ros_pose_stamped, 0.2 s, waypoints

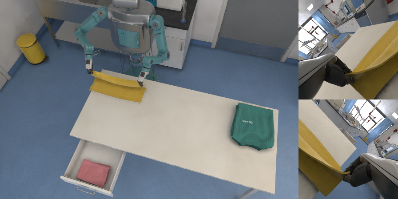R 485 -235 941, 6 1 -100, 99 14 6, 0, tips 14 43 123, 22 51 126, 5 44 122. L 485 227 940, 6 -1 -100, -99 14 -6, 0, tips 15 -39 125, 21 -50 126, 4 -49 125. Base. Camera 1607 699 2678, -49 -18 -85, -30 95 -3
right_pose: {position: {x: 0.4849, y: -0.2351, z: 0.9406}, orientation: {x: 0.655, y: 0.755, z: 0.022, w: 0.021}}
right_gripper: {position: 0.0000}
right_thumb: {thumb_x: 0.0143, thumb_y: 0.0428, thumb_z: 0.1232}
right_index: {index_x: 0.0222, index_y: 0.0512, index_z: 0.1260}
right_middle: {middle_x: 0.0046, middle_y: 0.0440, middle_z: 0.1216}
left_pose: {position: {x: 0.4852, y: 0.2267, z: 0.9400}, orientation: {x: -0.657, y: 0.753, z: -0.024, w: 0.019}}
left_gripper: {position: 0.0000}
left_thumb: {thumb_x: 0.0147, thumb_y: -0.0387, thumb_z: 0.1252}
left_index: {index_x: 0.0214, index_y: -0.0501, index_z: 0.1256}
left_middle: {middle_x: 0.0040, middle_y: -0.0486, middle_z: 0.1246}
base: {forward: 0.0000, left: 0.0000, turn_left: 0.000}

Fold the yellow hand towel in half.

right_pose: {position: {x: 0.5066, y: -0.2349, z: 0.9305}, orientation: {x: 0.655, y: 0.756, z: -0.009, w: -0.010}}
right_gripper: {position: 0.0005}
right_thumb: {thumb_x: 0.0197, thumb_y: 0.0737, thumb_z: 0.1062}
right_index: {index_x: 0.0179, index_y: 0.0257, index_z: 0.1125}
right_middle: {middle_x: 0.0049, middle_y: 0.0403, middle_z: 0.1194}
left_pose: {position: {x: 0.5064, y: 0.2264, z: 0.9305}, orientation: {x: -0.657, y: 0.754, z: 0.010, w: -0.010}}
left_thumb: {thumb_x: 0.0200, thumb_y: -0.0769, thumb_z: 0.1055}
left_index: {index_x: 0.0183, index_y: -0.0256, index_z: 0.1127}
left_middle: {middle_x: 0.0051, middle_y: -0.0387, middle_z: 0.1186}
